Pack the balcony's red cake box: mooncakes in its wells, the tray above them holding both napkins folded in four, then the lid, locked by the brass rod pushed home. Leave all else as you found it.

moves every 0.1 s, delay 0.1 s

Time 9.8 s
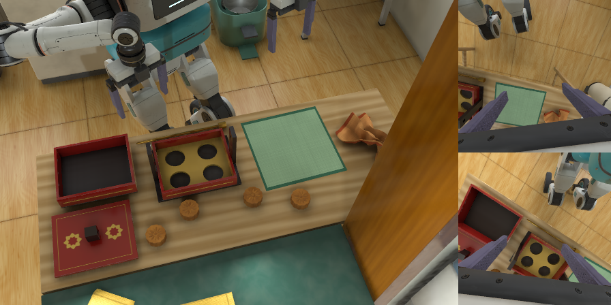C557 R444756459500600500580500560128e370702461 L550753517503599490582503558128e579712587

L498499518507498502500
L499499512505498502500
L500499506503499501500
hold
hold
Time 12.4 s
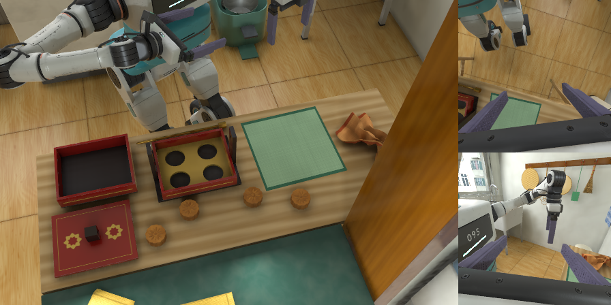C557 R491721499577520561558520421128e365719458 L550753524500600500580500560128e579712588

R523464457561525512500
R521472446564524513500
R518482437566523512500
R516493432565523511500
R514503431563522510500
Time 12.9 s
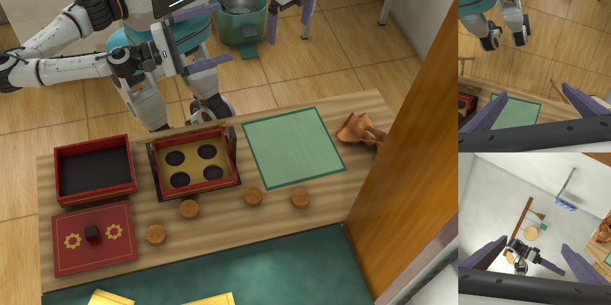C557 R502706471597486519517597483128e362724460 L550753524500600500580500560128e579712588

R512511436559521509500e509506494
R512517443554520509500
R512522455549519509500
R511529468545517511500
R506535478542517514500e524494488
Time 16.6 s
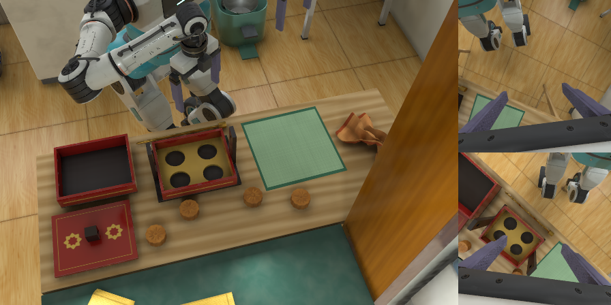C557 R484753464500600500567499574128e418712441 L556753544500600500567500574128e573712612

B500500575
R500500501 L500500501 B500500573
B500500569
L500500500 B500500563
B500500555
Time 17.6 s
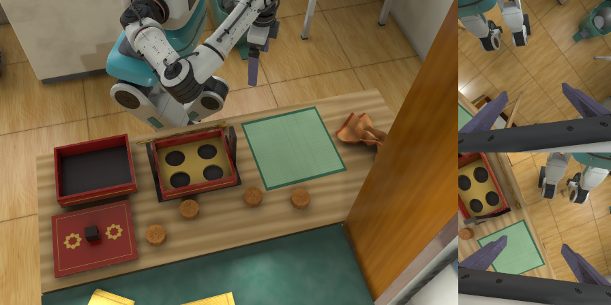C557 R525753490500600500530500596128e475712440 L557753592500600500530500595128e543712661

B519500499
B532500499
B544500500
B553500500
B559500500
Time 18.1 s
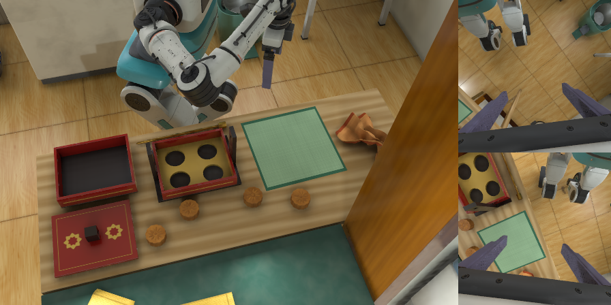C557 R537753486500600500529500596128e487712436 L569753588500600500530500596128e556712657

B562500500
B562500500
B559500500
B553500500
B545500500
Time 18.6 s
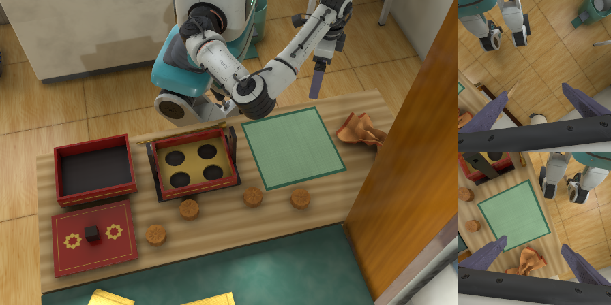C557 R572753475500600500529500596128e525712425 L604753577500600500530500596128e593712646

B535500500
B523500500
B510500500
B501500497
B498500489
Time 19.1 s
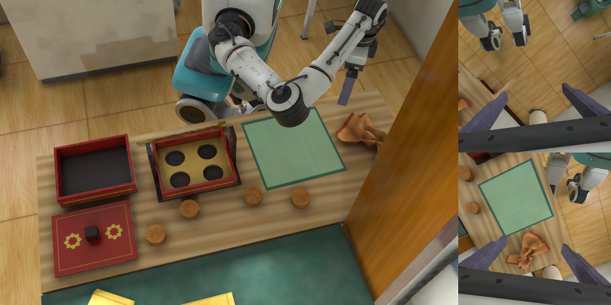C557 R586753471500600500529500596128e536712421 L618753573500600500530500596128e604712642

B499500479
R500500499 L501500499 B501500469
B501500460
L500500499 B500500452
R499500499 B500500445
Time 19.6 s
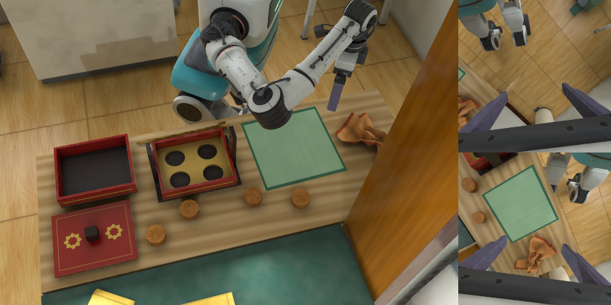C557 R577753464500600500538500592128e523712419 L619753563500600500538500592128e611712633

B501500438
L500500499 B501500432
B500500428
B499500424
B500500422
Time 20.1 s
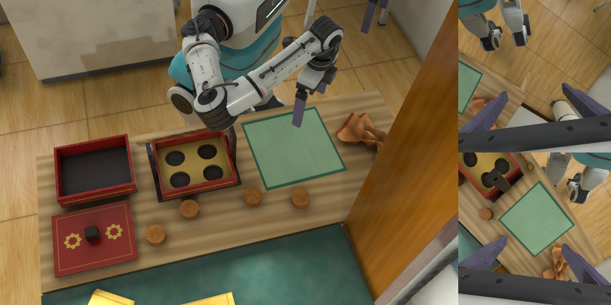C557 R554753450500600500559500581128e491712420 L618753536500600500560500580128e628712605

B500500420
B500500420
B500500422
B500500424
B500500427
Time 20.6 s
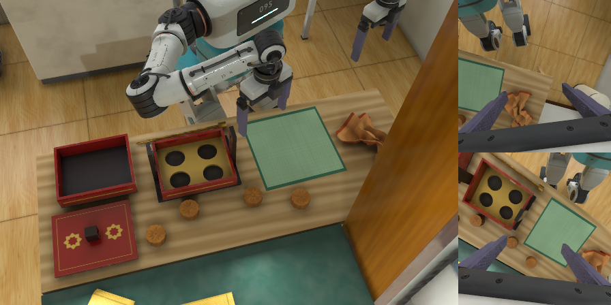C557 R521753440500600500581500559128e452712431 L608753503500600500581500559128e639712567

B500500432
B500500437
B500500444
B500500451
B500500459
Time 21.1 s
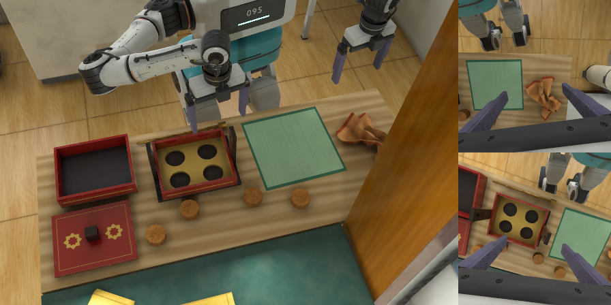C557 R493753441501600500593500537128e423712449 L593753480500600500593500537128e639712533

R501500500 B500500468
L501500501 B500500477
B500500487
R501500500
hold
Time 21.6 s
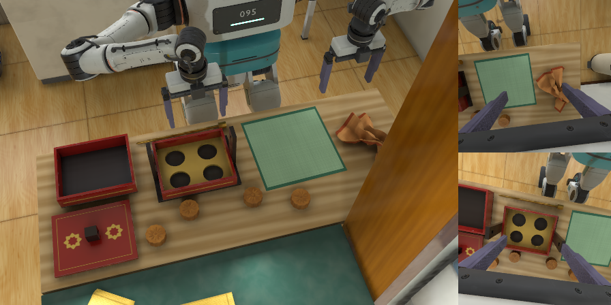C557 R481753443500600500597500526128e413712459 L585753471500600500597500526128e636712519

hold
hold
R498508490500499500460e497499502
R497517479500497500460e496501502
R495524470500496500460e497507500
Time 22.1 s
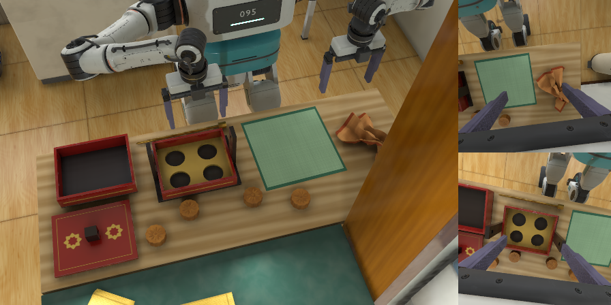C557 R481754441500600500596500527128e413712459 L585753471500600500597500526128e636712519

R495528465500495500460e500512497
R494530463500494500470e502514496
R494530463499494500500e505512495
R494530462499494500500
R495530462499494500500
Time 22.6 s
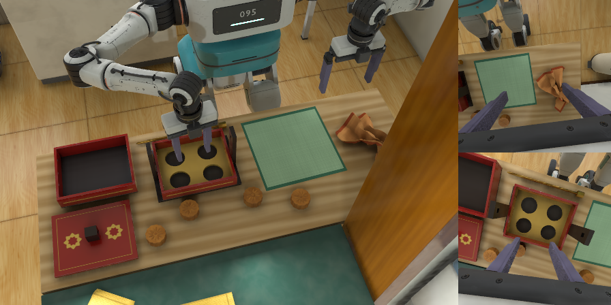C557 R478769423500600501593500536069e413718457 L585753471500600500597500526128e636712519

R495531462499495500500
R495530463499495500500
R496525469499495500500
R497519477499496500500
R498510487
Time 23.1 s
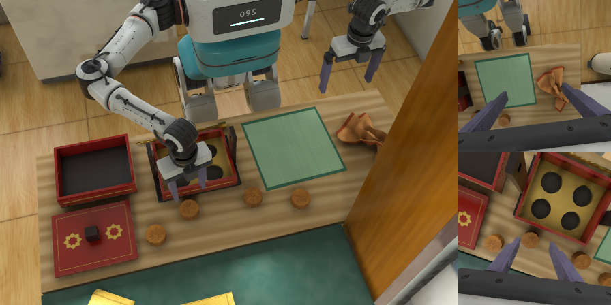C557 R474785403500600501589500545069e419725453 L585753471500600500597500526128e636712519

hold
hold
R501499500
hold
hold
hold
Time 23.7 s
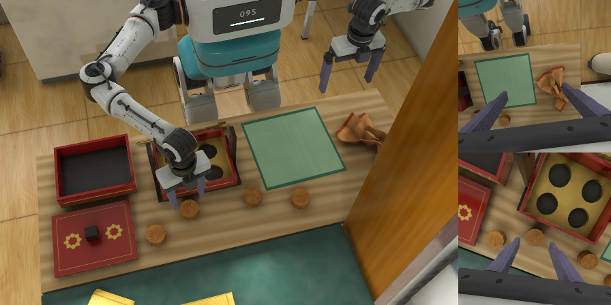C557 R473788400500600500588500547069e421726453 L585753471500600500597500526128e636712519

R501499500
hold
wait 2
R500510500
R499520500
R499527501
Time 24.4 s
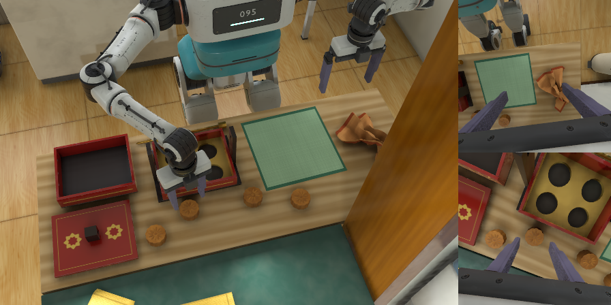C557 R474789400500600500588500547069e421726452 L585753471500600500597500526128e636712519

R499529501e498510501
R499527501e498506501
R499521500e497506502
R500512500
hold
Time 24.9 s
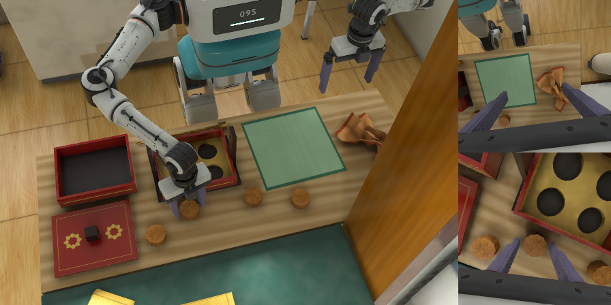C557 R473803400500600500588500547069e420731453 L585753471500600500597500526128e636712519

hold
hold
R500500500500500500482
hold
hold
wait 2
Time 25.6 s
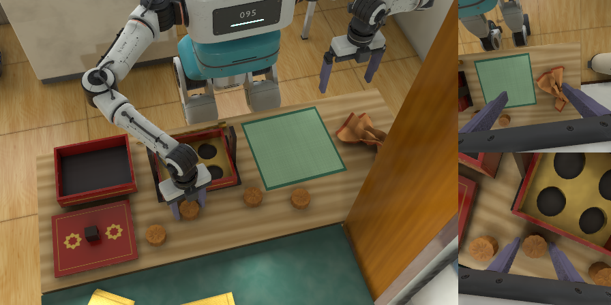C557 R473804400500600500588500547063e420732453 L585753471500600500597500526128e636712519

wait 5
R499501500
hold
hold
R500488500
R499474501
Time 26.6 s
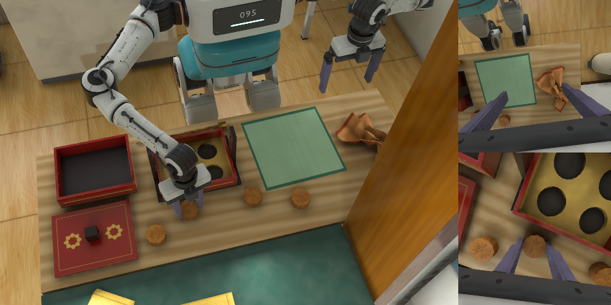C557 R473804400500600500588500547053e420732453 L585753471500600500597500526128e636712519

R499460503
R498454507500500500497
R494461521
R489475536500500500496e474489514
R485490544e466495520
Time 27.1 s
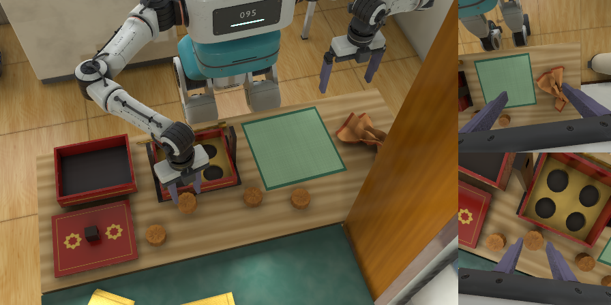C557 R472785405500600500588500547051e416725455 L585753471500600500597500526128e636712519

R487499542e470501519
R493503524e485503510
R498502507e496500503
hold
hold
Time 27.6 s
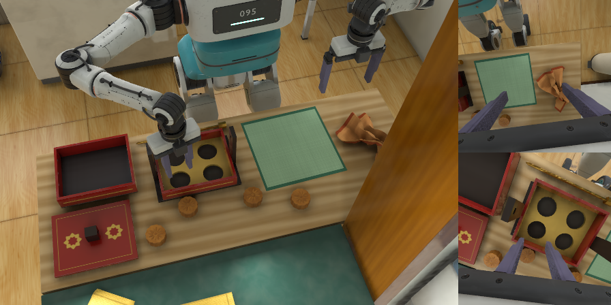C557 R467782421500600499588500547051e405724462 L585753471500600500597500526128e636712519

hold
R503503491500500500518
R506506481
R510509471
R511511466
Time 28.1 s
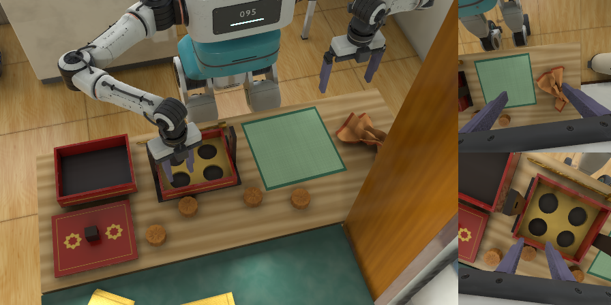C557 R468783417500600500588500547051e408724460 L585753471500600500597500526128e636712519

R510510470
R507507477
R504504488
hold
hold
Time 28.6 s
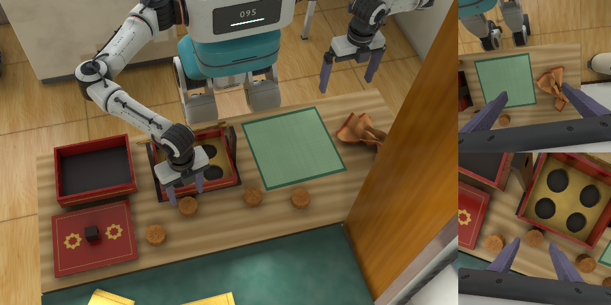C557 R472788403500600500588500547069e418726454 L585753471500600500597500526128e636712519

hold
R500509499500500500500
R499519499
R499526500
R500528500e499508500
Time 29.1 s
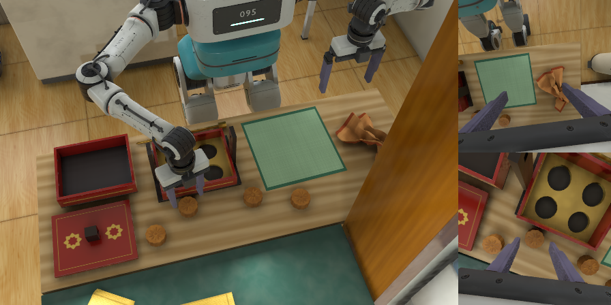C557 R472792403500600500588500547069e418727454 L585753471500600500597500526128e636712519

R500526500
R500521500
R500512500 L500500500
hold
hold
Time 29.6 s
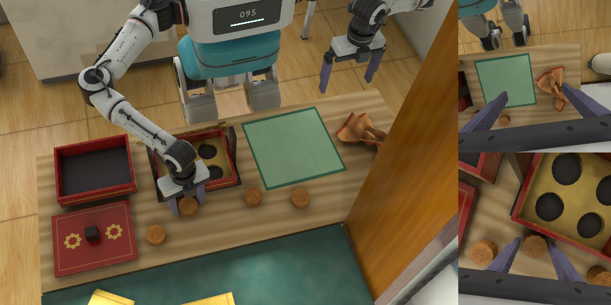C557 R472804403500600500588500547069e418732454 L585753471500600500597500526128e636712519

hold
R500499500500500500482
hold
R500500500
hold
hold
